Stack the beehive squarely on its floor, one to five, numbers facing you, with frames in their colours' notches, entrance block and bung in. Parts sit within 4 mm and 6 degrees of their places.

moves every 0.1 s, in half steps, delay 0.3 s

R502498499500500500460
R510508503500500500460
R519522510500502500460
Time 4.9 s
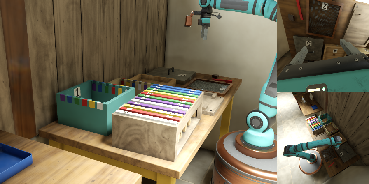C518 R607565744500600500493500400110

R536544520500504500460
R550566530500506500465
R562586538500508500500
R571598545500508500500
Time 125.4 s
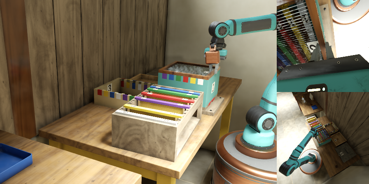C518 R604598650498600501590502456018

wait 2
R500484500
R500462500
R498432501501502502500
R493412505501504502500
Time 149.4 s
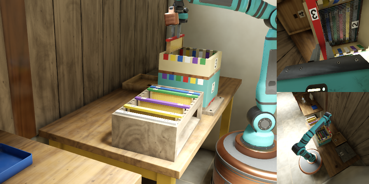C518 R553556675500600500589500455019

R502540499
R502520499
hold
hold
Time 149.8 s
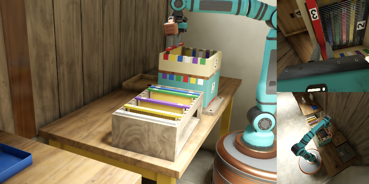C518 R553568675500600500589500455019

R503496501
hold
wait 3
R503500501
R503502501
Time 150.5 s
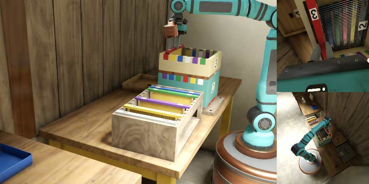C518 R553570675500600500589500455019

R503506501
R503508501
R502510499
hold
R502502499
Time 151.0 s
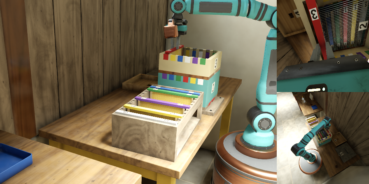C518 R553571675500600500589500455019

hold
hold
R503498501500500500510
R502498499500500500508
hold
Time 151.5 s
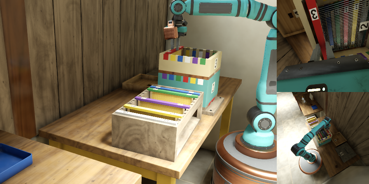C518 R553572675500600500589500455019

R502498499
hold
hold
hold
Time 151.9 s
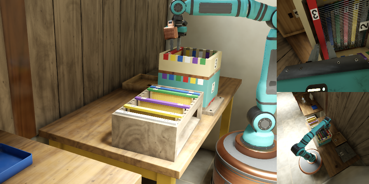C518 R553572675500600500589500455027

hold
hold
hold
R502478499
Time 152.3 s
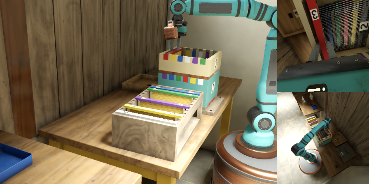C518 R553572675500600500589500455027

R500458496
R497432482500494500500
R492422462500486500500
R483436429500476500500
R476460402500468500500
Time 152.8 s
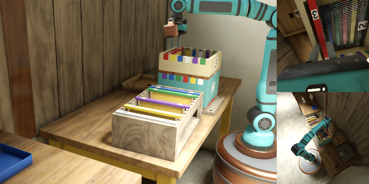C518 R553567674500600500590500456027

R469488379498460501500
R468504371498456501500
R467516367498456501500
R469524366500456500500
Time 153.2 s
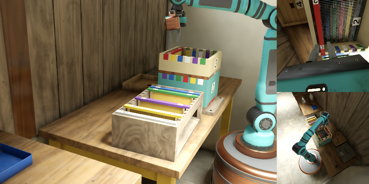C518 R550559662500600501595500469027

R469530366500456500500
R467534369498456501500
R466538371498456501500
R467544373497456499500
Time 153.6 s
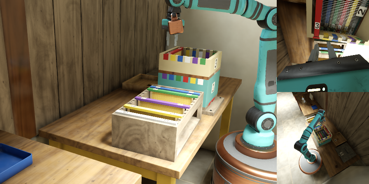C518 R544561639500600501600500495027

R469546372498458501500
R469548372498458501500
R470546374498458501500
R468546375500456500500
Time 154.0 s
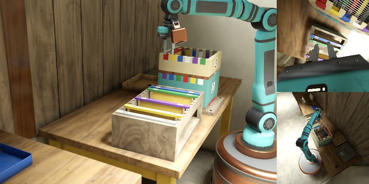C518 R538570613500600500597500525027

R468546375500456500500
R468544375498458501500
R470544374497458499500
R469544377497458499500
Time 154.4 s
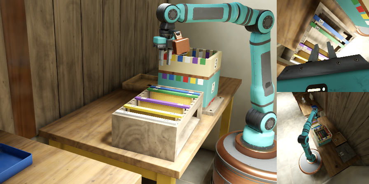C518 R533577594500600501589500546027

R468546375498458501500
R468546375498458501500
R470544374498458501500
R469546377500458500500
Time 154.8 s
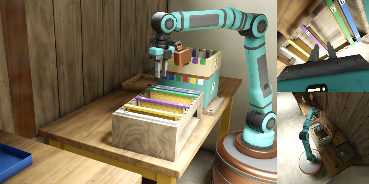C518 R526587569500600500572500570027

R472548386500460500500
R476548400498466501500
R482540423498474501500
R488528447498482501500
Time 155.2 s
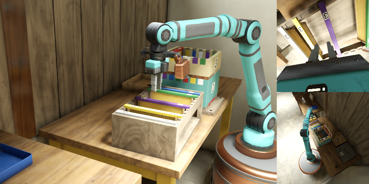C518 R521595547500600501552499586027

R495514472
hold
hold
hold
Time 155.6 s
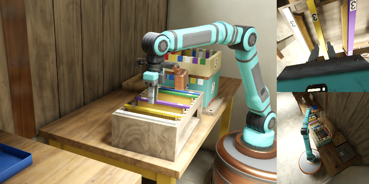C518 R518601536500600500540500591027

hold
R501496502
R501496504
hold
R501496504
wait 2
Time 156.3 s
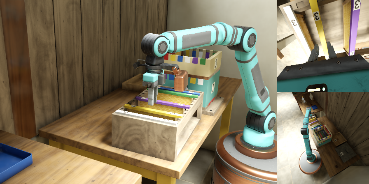C518 R518602535500600500540500592027

R503508503
R503520503
R503534503
R503542503
R503538501
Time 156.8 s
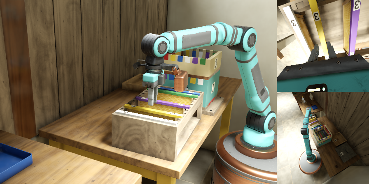C518 R518602536500600500540500592027

R503528501
R503514501
hold
hold
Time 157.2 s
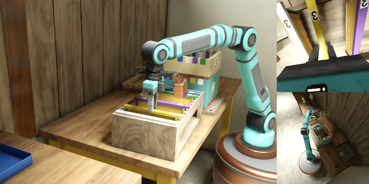C518 R518610536500600500540500592027

hold
R501498502500500500473
hold
hold
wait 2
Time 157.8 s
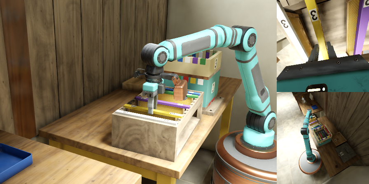C518 R518611536500600500540500592027

hold
hold
hold
hold
hold
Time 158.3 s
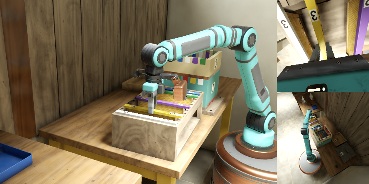C518 R518611536500600500540500592019

R503478501
R503456501
R503424501
R503400503
R504380505
R504370511500502500500
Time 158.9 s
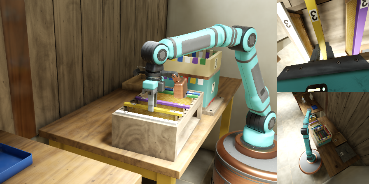C518 R518607536500600500540500592019

R510372526500508500500
R517380549500516500500
R528400577501526502500
R535418600501534502500
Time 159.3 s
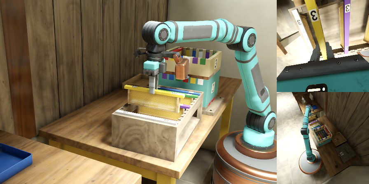C518 R519585537500600500541500591019

R540438611500538500500
R543448619500540500500
R543452619500540500500
R543452621500540500500
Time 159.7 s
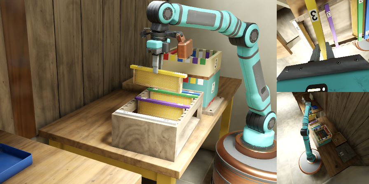C518 R523571550500600500555500584019

R543452621500540500500
R541452621502542499500
R543452621502542499500
R543452621500542500500
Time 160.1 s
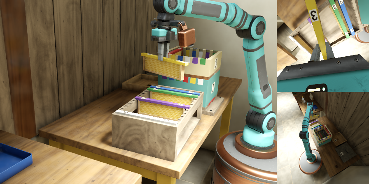C518 R530562573500600499575501566019

R543452621500540500500
R543452621500540500500
R542456623502542499500
R543462625500542500500
